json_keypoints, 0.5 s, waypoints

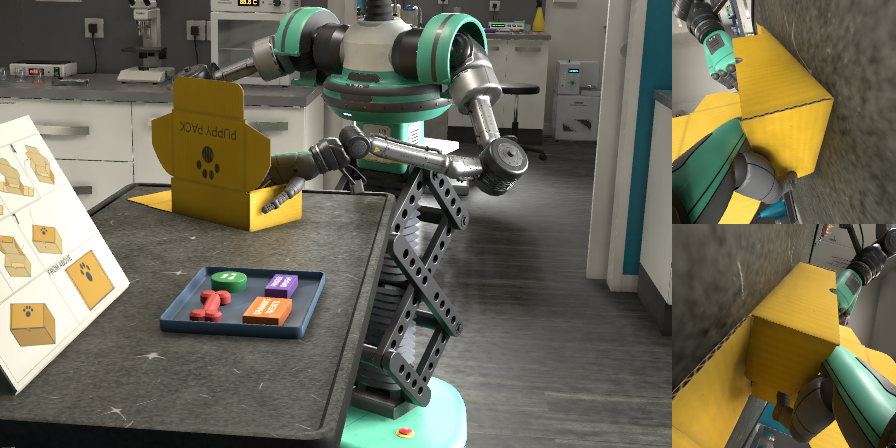R 568 -110 46, 90 1 -44, -1 100 1, 0, tips 17 36 107, 19 50 108, 6 45 63, -10 43 56, -22 42 51. L 579 101 43, 84 -4 -55, 6 100 1, 14, tips 15 -33 124, 21 -62 125, 4 -62 125, -12 -61 122, -27 -64 109. Base. Camera 2000 1317 484, -78 -57 -25, -59 81 2
{"right": {"points": [459.8, -111.0, 98.1, 567.9, -119.7, 45.6, 567.7, -99.7, 45.9], "thumb": [16.9, 36.0, 107.4], "index": [19.3, 49.6, 108.0], "middle": [6.3, 45.4, 62.7], "ring": [-10.3, 43.2, 55.7], "little": [-21.9, 41.6, 50.8]}, "left": {"points": [478.6, 105.7, 108.8, 579.9, 117.9, 43.3, 577.9, 83.6, 43.0], "thumb": [15.3, -32.5, 123.9], "index": [21.3, -61.6, 125.1], "middle": [4.4, -62.1, 125.3], "ring": [-12.3, -61.3, 121.8], "little": [-27.4, -63.7, 109.4]}, "base": [0.0, 0.0, 0.000]}

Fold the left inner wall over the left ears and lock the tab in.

{"right": {"points": [461.1, -111.0, 94.3, 569.2, -119.8, 41.9, 569.1, -99.5, 42.1], "thumb": [20.4, 57.4, 92.9], "index": [23.9, 32.1, 92.6], "ring": [-10.5, 43.5, 55.6], "little": [-21.2, 40.8, 51.6]}, "left": {"points": [478.6, 105.8, 108.1, 580.1, 111.0, 43.5, 579.0, 91.1, 43.3], "thumb": [16.6, -48.6, 119.0], "index": [20.3, -53.2, 123.1], "middle": [4.4, -57.1, 124.1], "ring": [-12.3, -56.3, 121.8], "little": [-27.3, -58.7, 109.4]}, "base": [0.1, 0.0, 0.000]}
